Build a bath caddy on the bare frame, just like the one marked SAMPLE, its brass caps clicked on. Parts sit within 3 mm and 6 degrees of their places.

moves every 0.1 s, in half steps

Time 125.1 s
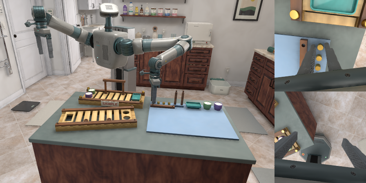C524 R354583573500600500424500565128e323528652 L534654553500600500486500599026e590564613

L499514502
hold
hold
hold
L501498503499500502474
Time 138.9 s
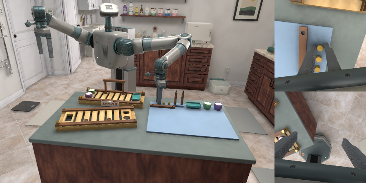C524 R354583573500600500424500565128e323528652 L543656552500600500485500599024e591561617

hold
hold
hold
L499494502
L493478502
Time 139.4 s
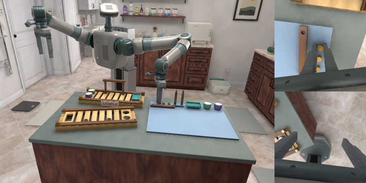C524 R354583573500600500424500565128e323528652 L543656552500600500485500599016e591561617

L484460498e499500496
L455442490e495502473
L422432480e490508441
L391436473
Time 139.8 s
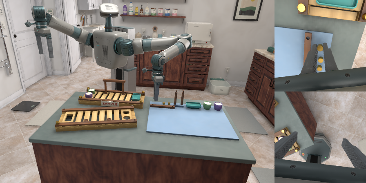C524 R354583573500600500424500565128e323528652 L535647550500600500485500599016e590561615

L374444467
L364454465
L360460464
L355466465e441548351
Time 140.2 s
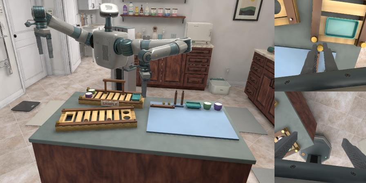C524 R354583573500600500424500565128e323528652 L514640544501600500485500599016e585564595

L355472465499502502500
L354474464
L354476464
L354480464
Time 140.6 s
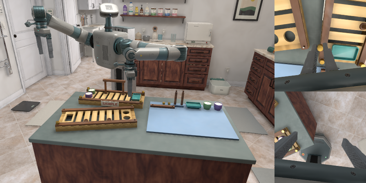C524 R354583573500600500424500565128e323528652 L491636538500600500486500599016e572572571

L354482464
L354484464
L354486464
L354488464
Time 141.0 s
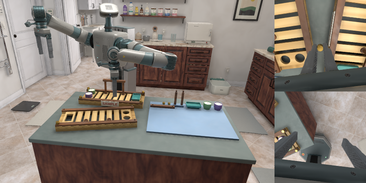C524 R354583573500600500424500565128e323528652 L468634531500600500486500599016e552581550

L352490461e354532409
L352492463
L352494461498502499500
L354496464
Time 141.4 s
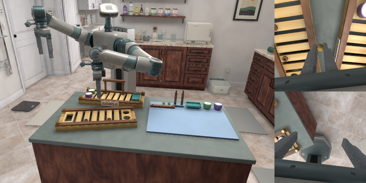C524 R354583573500600500424500565128e323528652 L444633525500600501486499599016e529586536

L354500464e356506452
L354504464e361496462
L354506462e360490470
L354510462
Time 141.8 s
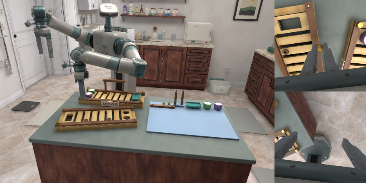C524 R354583573500600500424500565128e323527652 L421634518501600501487499599016e505586529

L356516463
L364524465
L377530468497502503500
L408538477
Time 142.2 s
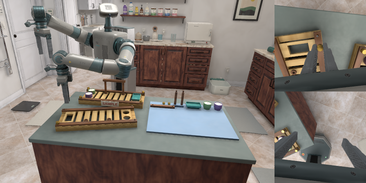C524 R354583573500600500424500565128e323527652 L399638513501600501487499599016e483586528

L440538484
L469528491
hold
L496506501
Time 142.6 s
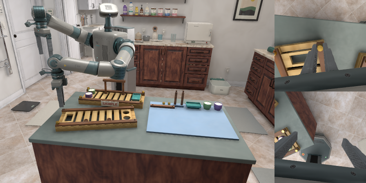C524 R354583573500600500424500565128e323527652 L394642511500600500488500599016e476589528

hold
hold
hold
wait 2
L505498504
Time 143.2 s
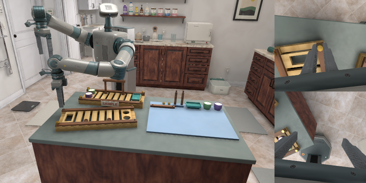C524 R354583573500600500424500565128e323527652 L394643511500600500488500599016e476589528

L509502505
L511504504
L511506504
L509504503
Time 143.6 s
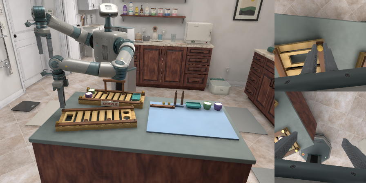C524 R354583573500600500424500565128e323527652 L395644511500600500488500599016e478590528

L506504502
L503506503
L501508503
L501510503
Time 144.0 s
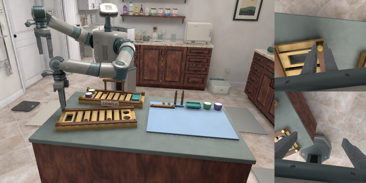C524 R354583573500600500424500565128e323527652 L396645511500600500488500599016e478590528

L501512503
L501512503
L501512504
L499510504
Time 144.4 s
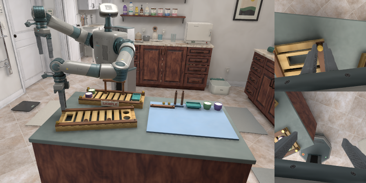C524 R354583573500600500424500565128e323527652 L396648511500600500488500599016e479592528

L499508504
hold
L499508504
L499510502
L499512502
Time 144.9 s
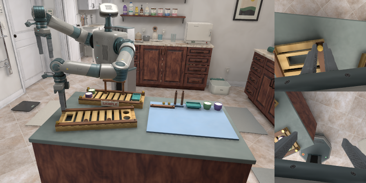C524 R354583573500600500424500565128e323527652 L396648511500600499488500599016e479592529

L499498502
hold
hold
hold
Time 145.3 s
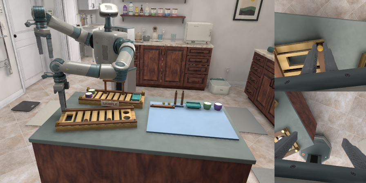C524 R354583573500600500424500565128e323528652 L396648511500600500488500599016e479592529

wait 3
L499496504
L499494504
hold
hold
L499494502500500500510
L499494502500500500508
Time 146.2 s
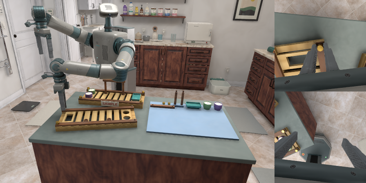C524 R354583573500600500424500565128e323527652 L396648511500600500488500599027e479592529

L501492503
L501478503
L507458505
L534446512
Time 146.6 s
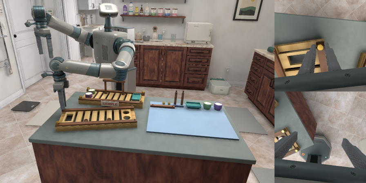C524 R354583573500600500424500565128e323527652 L396645511500600500488500599024e478591528

L569442521
L604452529
L626466535
L637478539
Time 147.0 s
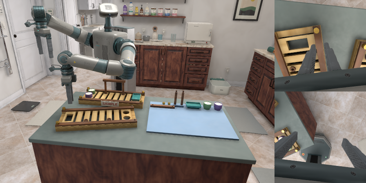C524 R354583573500600500424500565128e323527652 L406638514500600499488501599024e492588528

L641486540
L643490541e638486525
L643494541503498499500e635484532
L644496542
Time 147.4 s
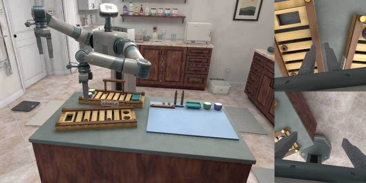C524 R354583573500600500424500565128e323528652 L431636520499600499487501599024e514586531

L644496542
L644498542
L644500542
L643500541501500498500
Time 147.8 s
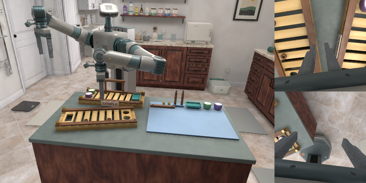C524 R354583573500600500424500565128e323528652 L454635526499600500487500599024e537584541

L643502541
L643502541
L643504539
L641504539
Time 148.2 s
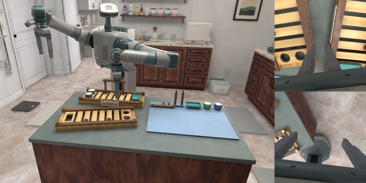C524 R354583573500600500424500565128e323528652 L477636532500600499487501599024e558578556

L643506541
L641506540e602454630
L643508541501498498500e593460636
L641508540
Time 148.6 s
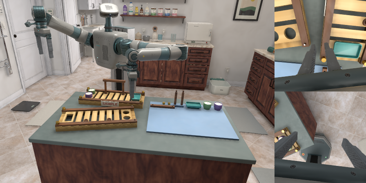C524 R354583573500600500424500565128e323528652 L500638538500600500487500599024e576571576

L641510540
L641514539
L641516539
L641520539e540476631
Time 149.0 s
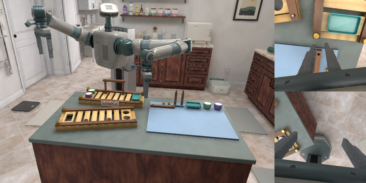C524 R354583573500600500424500565128e323528652 L519640543500600500486500599024e586565599

L639522540e533484627
L631528537e525492613
L617532534500498500500e516492595
L590534526e510502565
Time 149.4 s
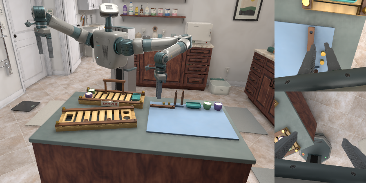C524 R354583573500600500424500565128e323528652 L543645549500600500486500599024e591562618

L562534518e507504541
L534524512
hold
hold
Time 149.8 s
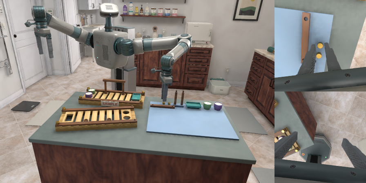C524 R354583573500600500424500565128e323528652 L551649551500600500485500599024e592563624

hold
hold
L501510503
L502522501
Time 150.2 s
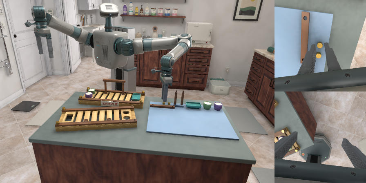C524 R354583573500600500424500565128e323528652 L551650552500600500485500599024e592563624

L502530501
L500532500
L499524502
L499514502
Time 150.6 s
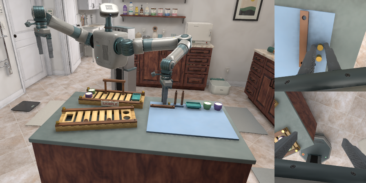C524 R354583573500600500424500565128e323528652 L552655551500600500485500599024e592564623

L499506502
hold
hold
L501498503500500500475
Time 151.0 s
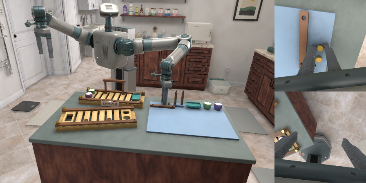C524 R354583573500600500424500565128e323528652 L551656551500600500485500599024e592564622

hold
hold
hold
L499494502
L496478499
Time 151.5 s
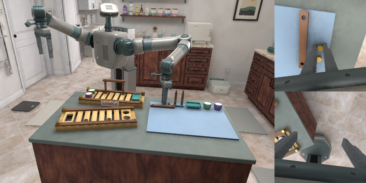C524 R354583573500600500424500565128e323528652 L552656551500600500485500599016e592564622

L489458490e499498491
L470442466e495500462
L450434439e489506426
L430438413500502500500e480510391
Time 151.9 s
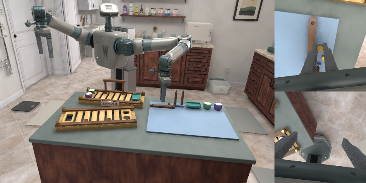C524 R354583573500600500424500565128e323528652 L547647545500600500485500599016e591564618

L418446398e471514370
L411456389e460520358
L409462386e452522357
L407470386e445530359
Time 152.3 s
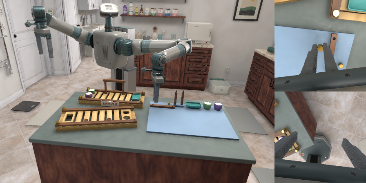C524 R354583573500600500424500565128e323528652 L533640527500600501486499599016e586566597

L408474386e437534362
L406480385498502499500e430540366
L404484382
L404492382
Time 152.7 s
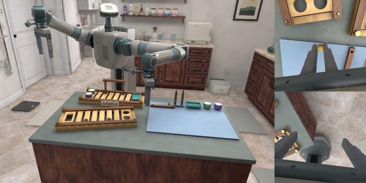C524 R354583573500600500424500565128e323528652 L520638511500600501487499599016e575572575

L406498383
L412506391
L419514400
L438524424
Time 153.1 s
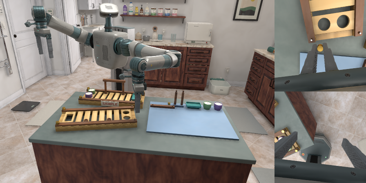C524 R354583573500600500424500565128e323528652 L506639492500600501487499599016e560578557

L457528448
L478522473
hold
L496502499497502501500
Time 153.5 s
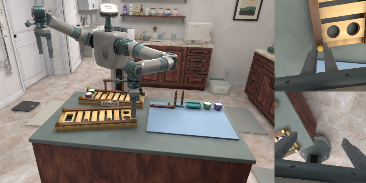C524 R354583573500600500424500565128e323528652 L500643485500600500487500599016e554581552

hold
hold
hold
L503498503
L508500503
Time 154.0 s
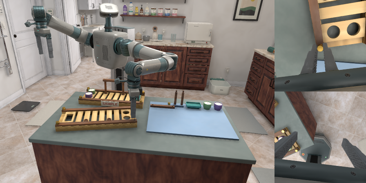C524 R354583573500600500424500565128e323528652 L500643485500600500488500599016e554581552

L510504502
L512506502
L512506502
L509504503
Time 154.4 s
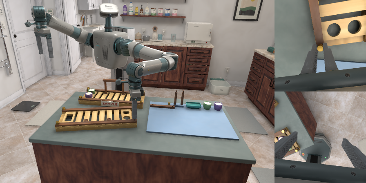C524 R354583573500600500424500565128e323528652 L502644485500600500488500599016e555581552

L506504502
L503506503
L501508503
L501510503
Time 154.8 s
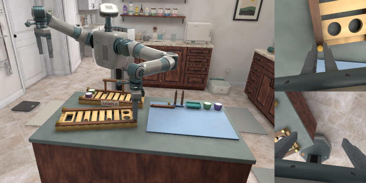C524 R354583573500600500424500565128e323528652 L503645485500600500488500599016e555581553

L499510504
L499512502
L499516502
L499512502
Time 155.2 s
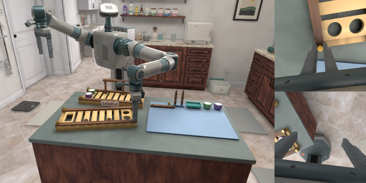C524 R354583573500600500424500565128e323528652 L503648485500600500488500599016e555581553

L499506502
L501508503
hold
L501510503
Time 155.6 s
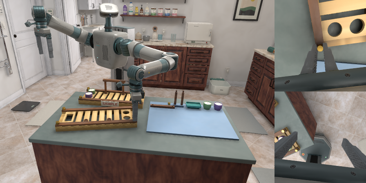C524 R354583573500600500424500565128e323528652 L503648485500600500488500599016e555581553

L500498500
hold
hold
hold
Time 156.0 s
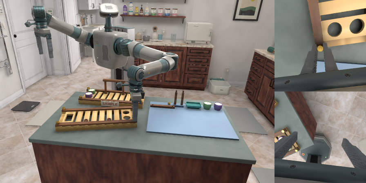C524 R354583573500600500424500565128e323528652 L503648485500600500488500599016e555582553

hold
hold
L501496503
L501494503
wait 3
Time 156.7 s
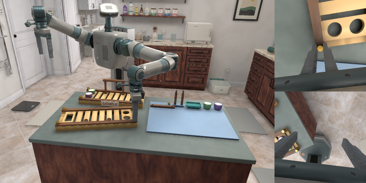C524 R354583573500600500424500565128e323528652 L503648485500600500488500599016e555581553

L499494502500500500510
L499494502500500500508
hold
hold
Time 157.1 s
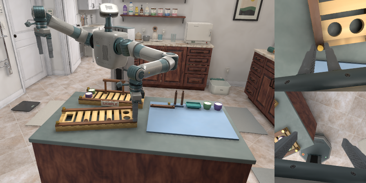C524 R354583573500600500424500565128e323528652 L503648485500600500488500599024e555581553

L499486502
L501468503
L512448515
L531436539
